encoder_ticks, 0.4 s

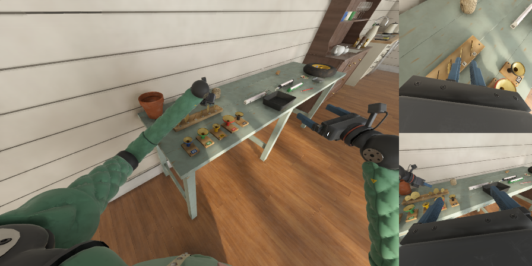R joints 4 35 17 143 -133 57 -3, 630 -353 263, 93 35 -7, 36 -92 18, 110. L joints 47 22 -39 106 -156 88 33, 892 74 123, 70 -13 -70, -19 -98 -1, 22. Torso joints 600. Camera 143 10 545, 73 11 -67, 15 -99 0
2098,2448,2239,3673,539,2697,2015,110,2588,2301,1607,3257,274,3052,2428,22,600

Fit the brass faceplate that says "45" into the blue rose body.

2095,2448,2240,3674,541,2696,2014,110,2657,2283,1504,3131,296,3001,2504,22,601
